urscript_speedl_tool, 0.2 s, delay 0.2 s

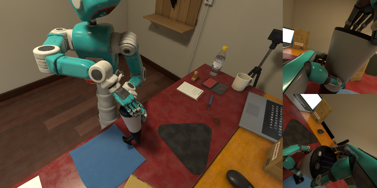R -21 417 367, 17 99 0, 82 -14 -56, 63, tips 10 -12 80, 14 70 82, 3 70 82, -9 67 80, -19 65 69. L -4 493 375, -21 27 -94, -93 24 28, 53, tips 7 4 82, 12 -60 84, 3 -57 84, -8 -55 80, -18 -56 72. Camera 666, 3 69 73, 100 -4 0

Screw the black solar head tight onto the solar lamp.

speedl(in_tool([-0.003, -0.002, 0.018, 0.00, 0.00, 0.00]), a=5) # right
rq_move(25) # right
set_thumb([0.000, 0.000, 0.000]) # right
set_index([0.000, 0.000, 0.000]) # right
set_middle([0.000, 0.000, 0.000]) # right
set_ring([0.000, 0.000, 0.000]) # right
set_little([0.000, 0.000, 0.000]) # right
speedl(in_tool([-0.017, 0.004, 0.004, 0.00, 0.00, 0.00]), a=5) # left
rq_move(101) # left
set_thumb([0.000, 0.000, 0.000]) # left
set_index([0.000, 0.000, 0.000]) # left
set_middle([0.000, 0.000, 0.000]) # left
set_ring([0.000, 0.000, 0.000]) # left
set_little([0.000, 0.000, 0.000]) # left
